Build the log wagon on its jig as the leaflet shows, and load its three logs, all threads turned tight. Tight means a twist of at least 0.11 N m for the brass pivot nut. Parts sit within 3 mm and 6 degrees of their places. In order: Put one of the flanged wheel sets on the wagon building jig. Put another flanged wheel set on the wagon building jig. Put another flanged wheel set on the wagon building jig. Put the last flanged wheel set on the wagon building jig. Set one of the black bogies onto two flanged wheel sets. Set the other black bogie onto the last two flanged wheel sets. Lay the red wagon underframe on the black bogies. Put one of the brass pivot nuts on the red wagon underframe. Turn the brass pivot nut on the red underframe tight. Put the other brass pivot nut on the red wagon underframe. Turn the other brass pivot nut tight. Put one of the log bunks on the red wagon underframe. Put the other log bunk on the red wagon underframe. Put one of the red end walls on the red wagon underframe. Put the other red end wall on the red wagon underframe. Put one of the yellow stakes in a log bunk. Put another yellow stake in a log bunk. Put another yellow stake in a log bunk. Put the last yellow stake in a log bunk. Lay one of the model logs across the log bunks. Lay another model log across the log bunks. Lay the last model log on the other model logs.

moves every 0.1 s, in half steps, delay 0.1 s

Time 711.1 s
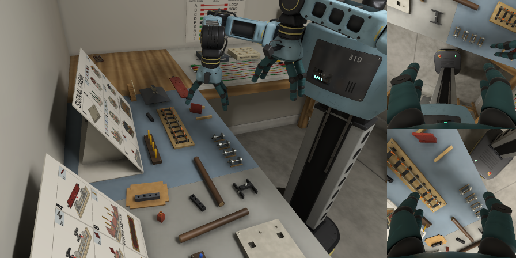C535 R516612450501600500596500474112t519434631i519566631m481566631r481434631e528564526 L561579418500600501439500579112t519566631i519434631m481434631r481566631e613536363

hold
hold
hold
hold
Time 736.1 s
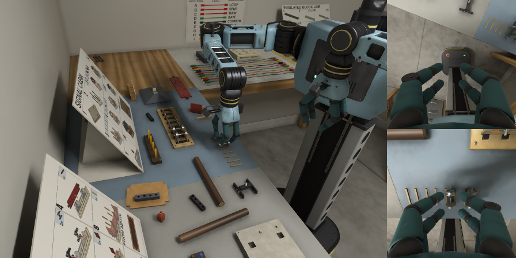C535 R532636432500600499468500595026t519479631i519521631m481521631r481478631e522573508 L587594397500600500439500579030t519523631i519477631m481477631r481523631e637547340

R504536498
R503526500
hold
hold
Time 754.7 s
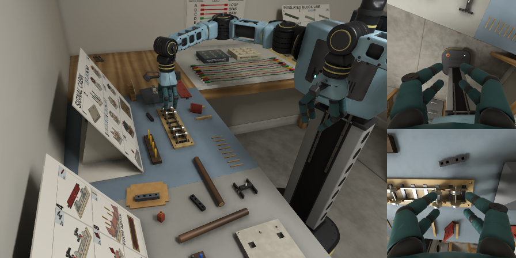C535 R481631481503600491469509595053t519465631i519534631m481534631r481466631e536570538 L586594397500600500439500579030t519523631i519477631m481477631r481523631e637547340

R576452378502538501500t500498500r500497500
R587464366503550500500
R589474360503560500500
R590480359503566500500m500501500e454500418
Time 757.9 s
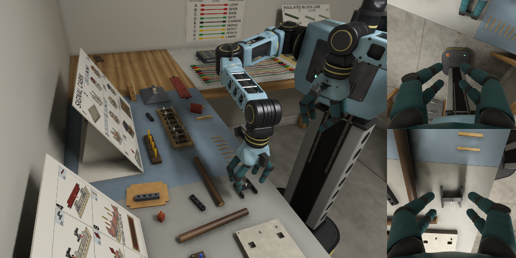C535 R542635382500600500592500539060t519462631i519538631m481538631r481462631e533576458 L587594397500600500439500579030t519523631i519477631m481477631r481523631e637547340

R502508501
R503518500
R502528501
R502536501499502502500
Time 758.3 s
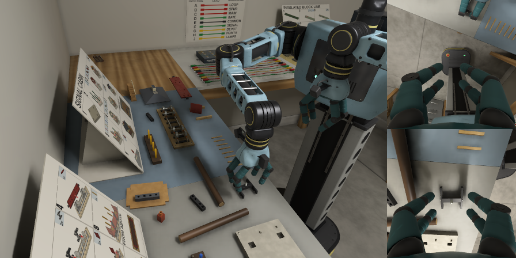C535 R542637382500600500592500539060t519462631i519538631m481538631r481462631e533577457 L587594397500600500439500579030t519523631i519477631m481477631r481523631e637547340

R502536501
R502530501
R502518501
hold
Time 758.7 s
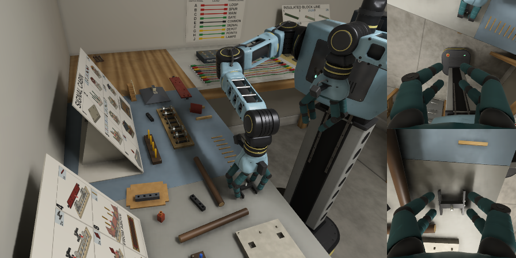C535 R542642381499600500592501538060t519462631i519538631m481538631r481462631e534579457 L587594397500600500439500579030t519523631i519477631m481477631r481523631e637547340

hold
Rt500505500i500495500m500495500r500505500
hold
Rt500505500i500495500m500495500r500505500
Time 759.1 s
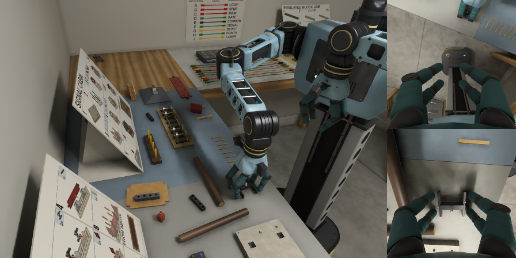C535 R542643381499600500592501538056t519464631i519536631m481536631r481463631e534580457 L587594397500600500439500579030t519523631i519477631m481477631r481523631e637547340

Rt500505500i500495500m500495500r500505500
Rt500505500i500495500m500495500r500505500
Rt500505500i500495500m500495500r500505500
Rt500501500i500498500m500499500r500501500
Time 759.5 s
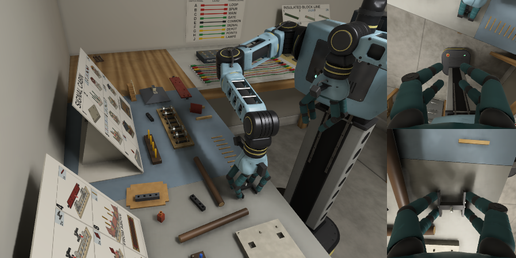C535 R542643381499600500592501538047t519469631i519532631m481532631r481468631e534580457 L587594397500600500439500579030t519523631i519477631m481477631r481523631e637547340

Rt500505499i500492499m500492499r500507499
Rt500509498i500485497m500485497r500514497
Rt500512497i500482496m500482496r500517496
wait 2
R500486503t500510498
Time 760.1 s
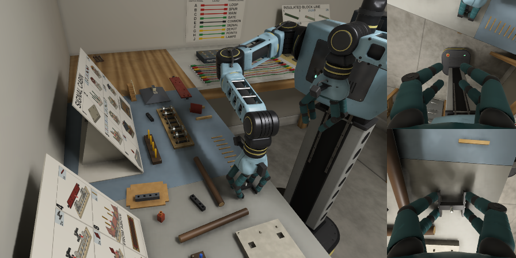C535 R542643381499600500592501538045t519470631i519531631m481531631r481470631e534580457 L587594397500600500439500579030t519523631i519477631m481477631r481523631e637547340

R499472504
R491448516
R478434531
R455426559500502500500
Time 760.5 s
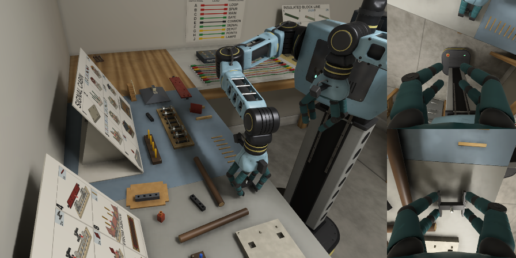C535 R542640382499600500592501538045t519470631i519531631m481531631r481470631e533578458 L587594397500600500439500579030t519523631i519477631m481477631r481523631e637547340

R434430586
R416440607501504498500
R407452620501504498500
R403466625501504498500
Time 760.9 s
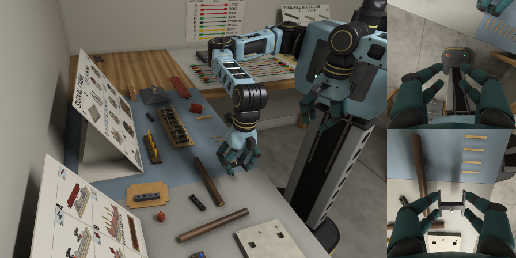C535 R533628393499600499593501537045t519470631i519531631m481531631r481470631e526573470 L587594397500600500439500579030t519523631i519477631m481477631r481523631e637547340

R400478628501504498500
R402488629503506500500
R400496631
R399504629502504501500
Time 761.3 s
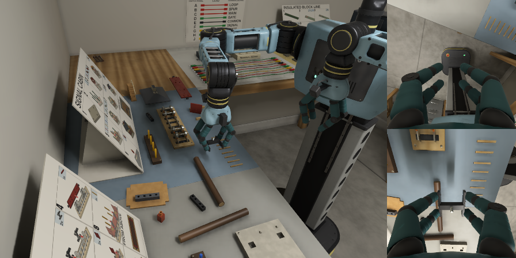C535 R517624413500600499594501535045t519470631i519531631m481531631r481470631e521572490 L587594397500600500439500579030t519523631i519477631m481477631r481523631e637547340

R400512628500504500500
R408520619500504500500
R420528605503504500500
R442532579
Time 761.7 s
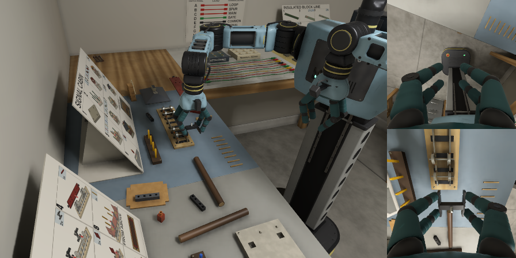C535 R501626433500600499594501533045t519470631i519531631m481531631r481470631e522572507 L587594397500600500439500579030t519523631i519477631m481477631r481523631e637547340

R461532551502502501500
R481524528
hold
hold
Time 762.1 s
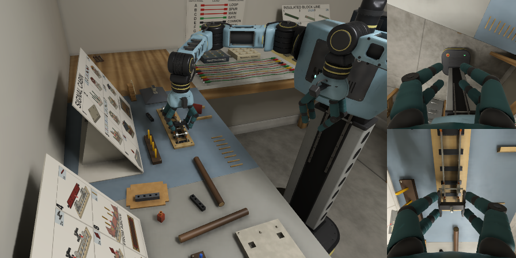C535 R493631443500600500595500532045t519470631i519531631m481531631r481470631e524573514 L586594397500600500439500579030t519523631i519477631m481477631r481523631e637547340

hold
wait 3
R504498498
R505496497
hold
